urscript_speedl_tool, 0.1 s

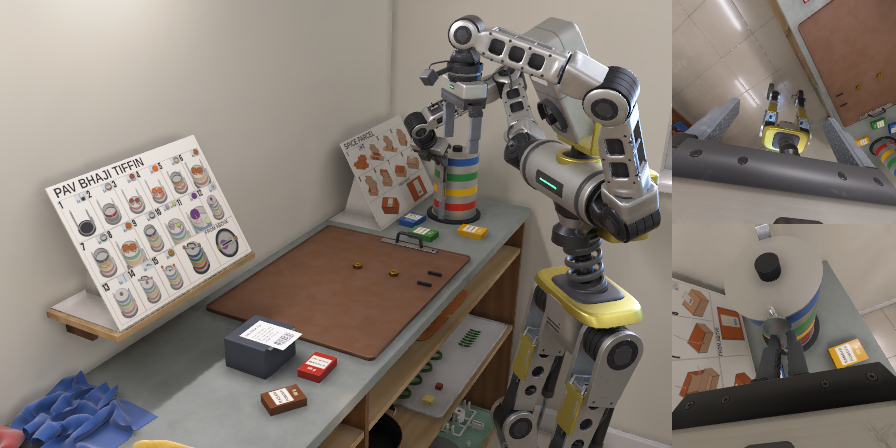R 325 719 2233, 44 71 55, 77 1 -63, 10. L 248 421 1455, 0 100 0, -26 0 97, 110. Base. Camera 928, 0 38 92, 100 0 0

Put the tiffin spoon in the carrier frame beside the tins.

speedl(in_tool([-0.063, 0.003, 0.064, 0.00, 0.00, 0.00]), a=5) # right
rq_move(255) # right
speedl(in_tool([0.000, 0.000, 0.000, 0.00, 0.00, 0.00]), a=5) # left
rq_move(0) # left
set_base([0.000, 0.000, 0.00])
